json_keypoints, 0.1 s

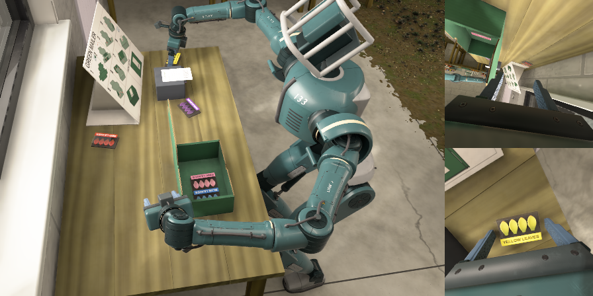R 439 -585 17, 16 -7 -99, -33 -95 1, 103. L 558 282 188, 15 -83 -53, 98 18 0, 63. Base. Camera 556 978 1111, -15 -67 -73, -98 19 3
{"right": {"points": [419.8, -577.0, 135.0, 458.6, -526.8, 16.1, 418.5, -642.9, 17.4]}, "left": {"points": [539.3, 382.4, 251.9, 598.6, 289.7, 188.4, 516.8, 274.7, 188.5]}, "base": [0.0, 0.0, 0.000]}

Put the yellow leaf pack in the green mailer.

{"right": {"points": [419.9, -577.0, 135.3, 454.0, -540.0, 16.5, 423.1, -629.7, 17.6]}, "left": {"points": [539.4, 382.6, 252.0, 598.6, 290.0, 188.4, 516.9, 275.0, 188.5]}, "base": [0.0, -0.1, 0.000]}
